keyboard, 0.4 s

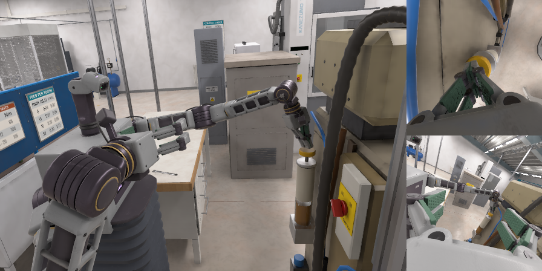R -110 194 540, 29 7 96, 95 -16 -27, 112. L 381 447 1003, 37 93 -6, -89 33 -33, 0. Camera 1729, -3 36 93, 100 8 0

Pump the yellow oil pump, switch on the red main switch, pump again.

R> a1 L> a1 f33
